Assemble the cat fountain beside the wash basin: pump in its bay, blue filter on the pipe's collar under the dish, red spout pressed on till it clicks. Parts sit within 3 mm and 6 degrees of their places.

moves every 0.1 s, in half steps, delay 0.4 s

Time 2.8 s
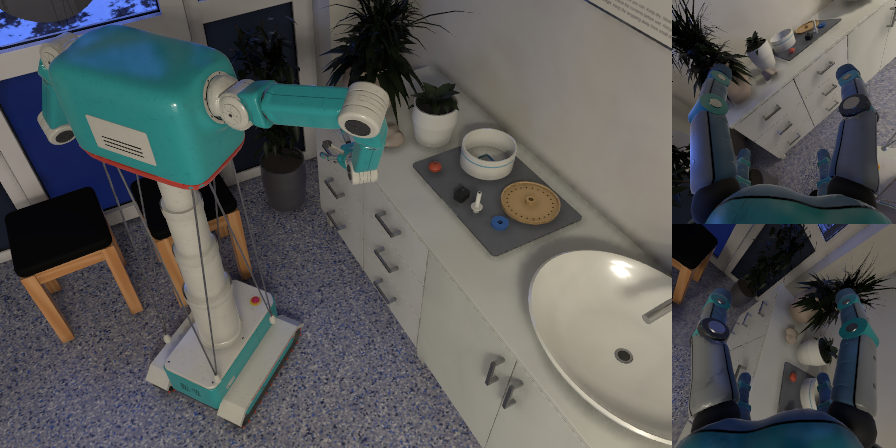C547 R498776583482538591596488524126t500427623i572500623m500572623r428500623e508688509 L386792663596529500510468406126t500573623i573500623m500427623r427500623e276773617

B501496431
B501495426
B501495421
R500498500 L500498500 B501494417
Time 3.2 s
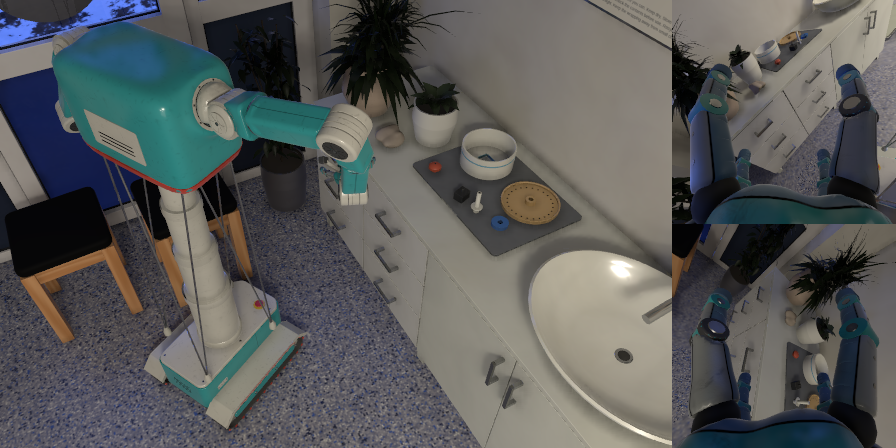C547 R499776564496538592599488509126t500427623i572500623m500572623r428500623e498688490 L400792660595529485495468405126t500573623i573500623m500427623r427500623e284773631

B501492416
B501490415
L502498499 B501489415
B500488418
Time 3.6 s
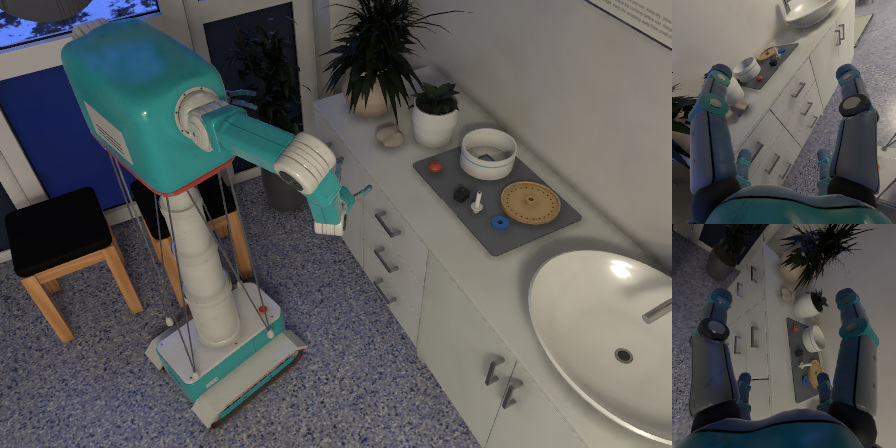C547 R494776538516538591599488488126t500427623i572500623m500572623r428500623e478688467 L419792653589529466475468408126t500573623i573500623m500427623r427500623e299773649

B499486423
B499484426
B499482429
B499481433
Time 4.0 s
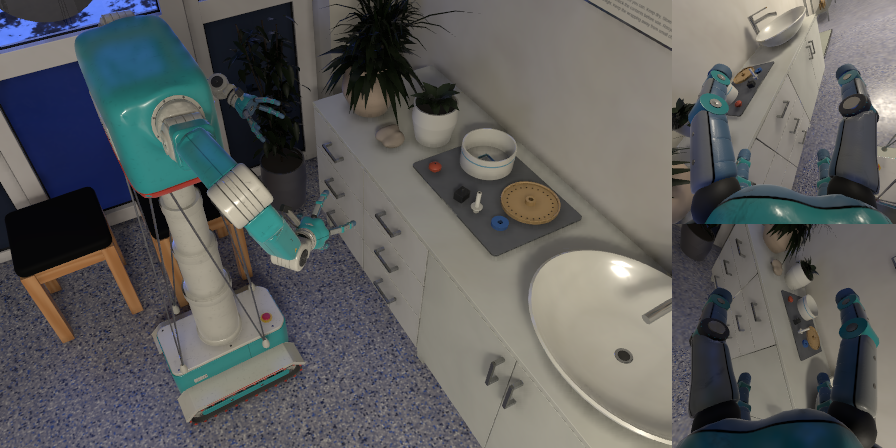C547 R485776513536538585593488466126t500427623i572500623m500572623r428500623e450688445 L437792642579529447455469416126t500573623i573500623m500427623r427500623e321773666

B499480435
R498498500 B500478442
B501477449
B502476452
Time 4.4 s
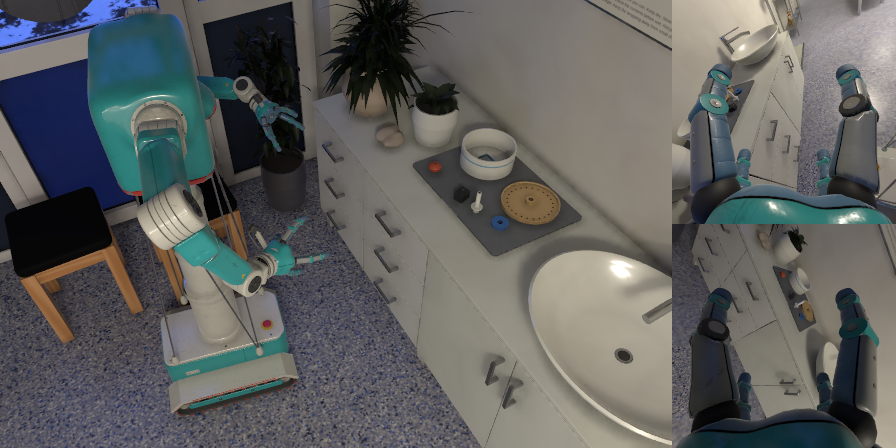C547 R467776489556538574582488444126t500427623i572500623m500572623r428500623e420688433 L453792626564529429436468430126t500573623i573500623m500427623r427500623e344773677

B503476459
B504475468
R502498500 L500498502 B504475479
B504474489
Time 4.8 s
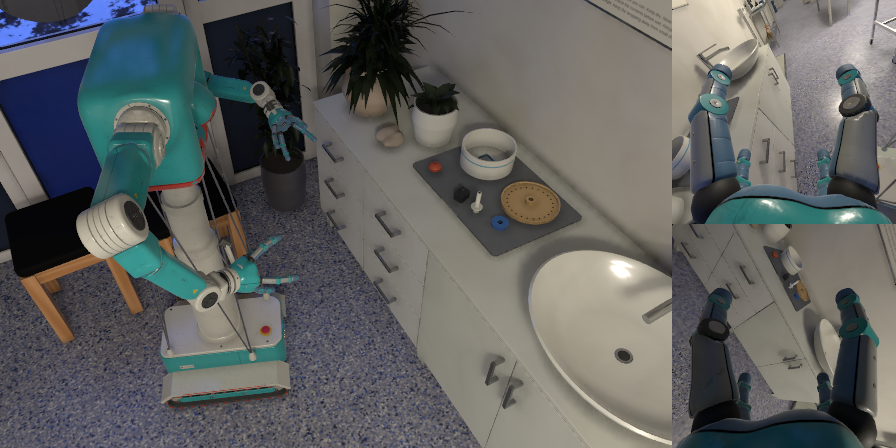C547 R454776477566538565573488433126t500427623i572500623m500572623r428500623e395688428 L460792614552529420426468440126t500573623i573500623m500427623r427500623e363773681

B504474495
R498496501 B509474495
B518473487
B529474489
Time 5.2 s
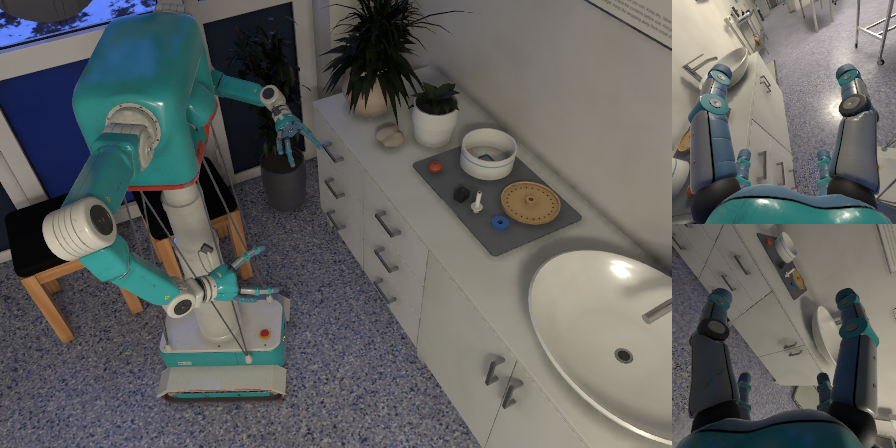C547 R444776469572538558566488426126t500427623i572500623m500572623r428500623e381688426 L464792606544529415421468448126t500573623i573500623m500427623r427500623e374773682

B538476486
B546477479
B553477469
B560477462
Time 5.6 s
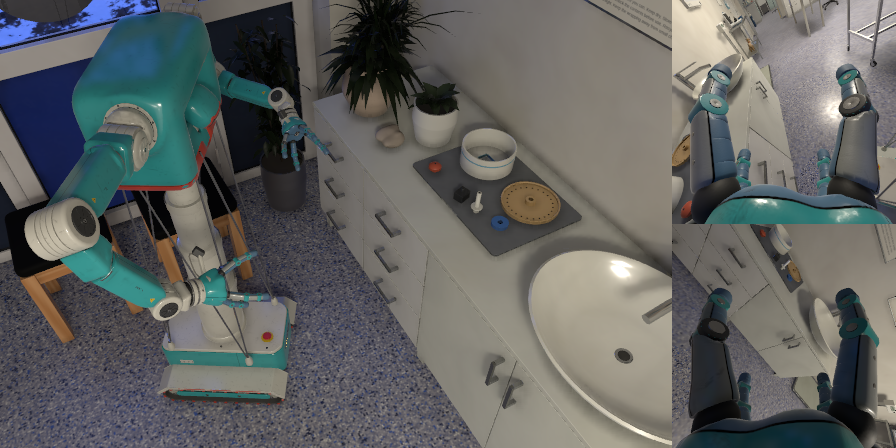C547 R440775464577538552560488421126t500427623i572500623m500572623r428500623e375688426 L470792599538529412417469454126t500573623i573500623m500427623r427500623e385773682

B565477456
R503502497 B569479452
R498498501 B572479449
B572479449
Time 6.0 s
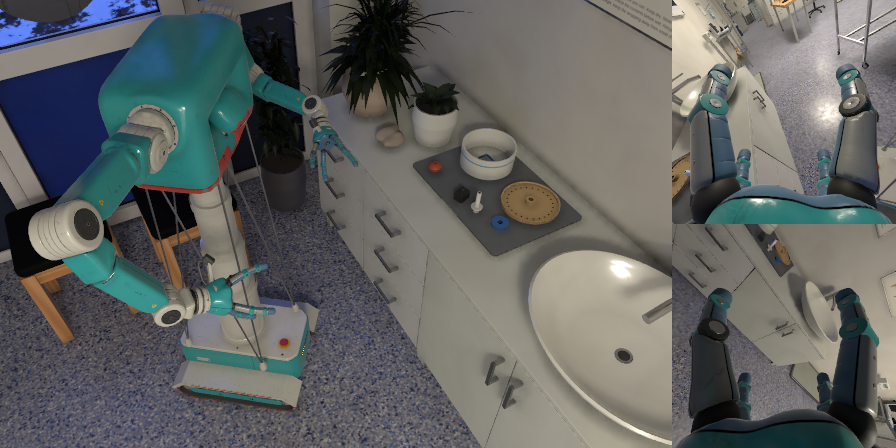C547 R446775456582538543551488415126t500427623i572500623m500572623r428500623e376688425 L490792587528529408412469463126t500573623i573500623m500427623r427500623e416773677

B570479449
B566479451
B562478458
B556478466
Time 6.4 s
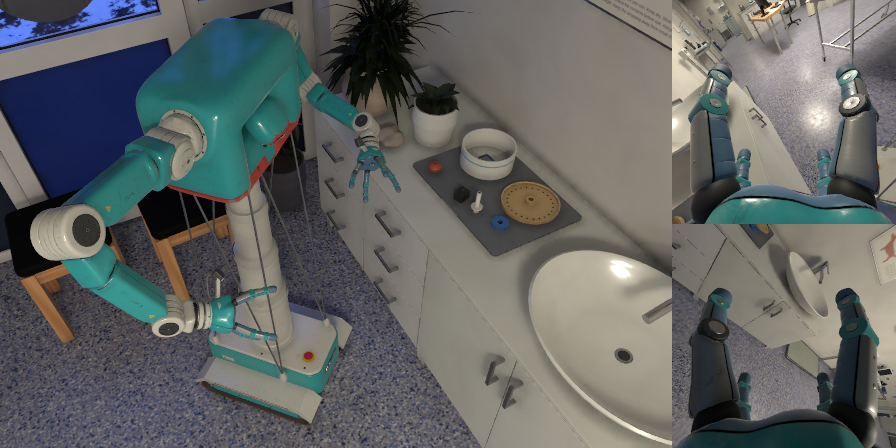C547 R452775439589538525531488406126t500427623i572500623m500572623r428500623e376688424 L523792557507529405407468483126t500573623i573500623m500427623r427500623e464773664

B549477473
B540477480
R498496501 B531476490
R497496503 B521475501
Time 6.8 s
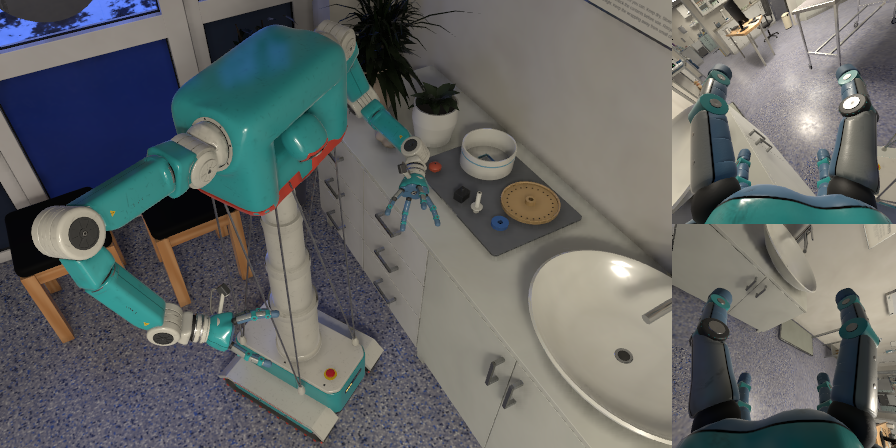C547 R453775424592538507513488402126t500427623i572500623m500572623r428500623e376688424 L546792526489529405405468501126t500573623i573500623m500427623r427500623e510773642

B510475512
R497496503
L494496507
hold
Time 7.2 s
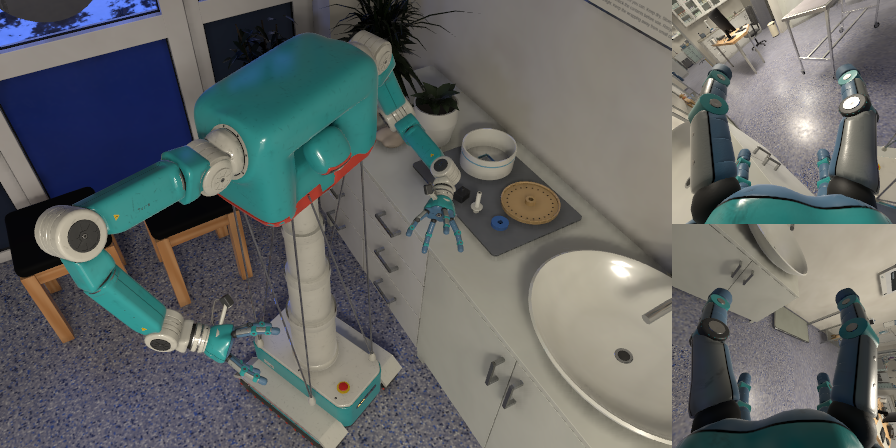C547 R454776415592538497502488401126t500427623i572500623m500572623r428500623e377688424 L557793506478529407406468512126t500573623i573500623m500427623r427500623e537773624

hold
hold
hold
R498498501
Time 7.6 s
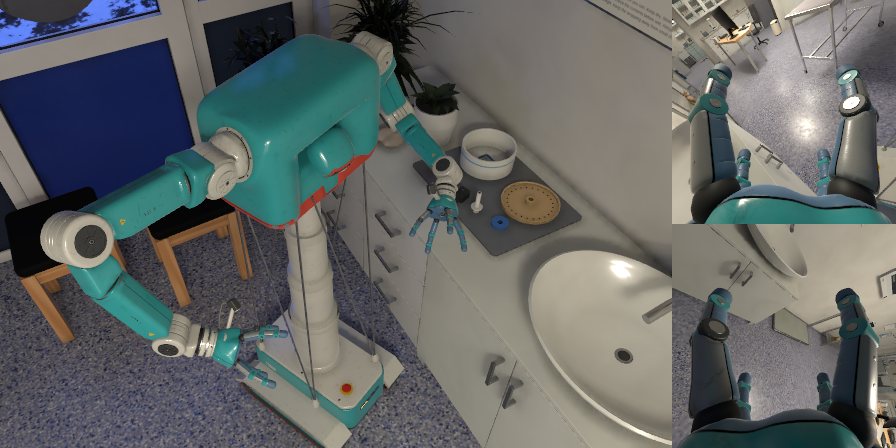C547 R458775414592538499504488401126t500427623i572500623m500572623r428500623e381688420 L559792508481529406406468510126t500573623i573500623m500427623r427500623e537773623

hold
hold
L510492517508498502500t500498500i498500500m500502500r502500500 B500500500
L522486536516498504500t500490500i490500500m500510500r510500500
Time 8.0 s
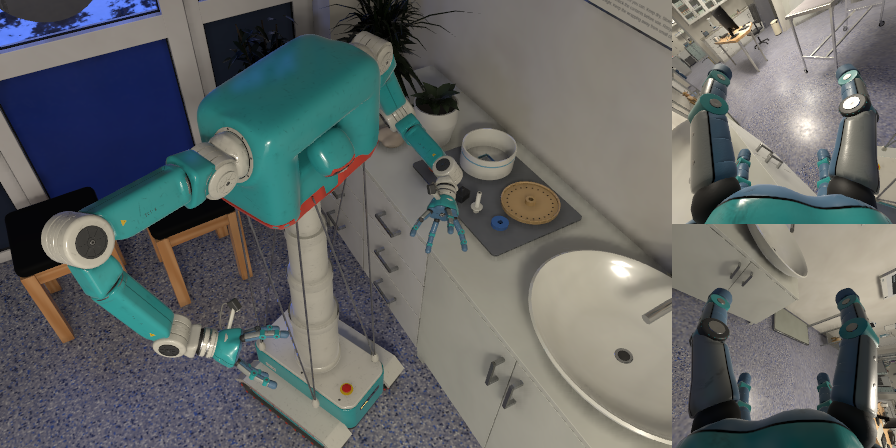C547 R458775414592538499504488401126t500427623i572500623m500572623r428500623e382688420 L559792508481529406406468509126t500573623i573500623m500427623r427500623e537773623

L539484554523496505500t500488500i488500500m500512500r512500500
R498496501 L545478570529496507500t500489500i489500500m500511500r511500500
R493496503 L543474580533494508500t500492500i489500500m500511500r511500500
R494498501 L546474578534494506500t500494500i489500500m500511500r511500500
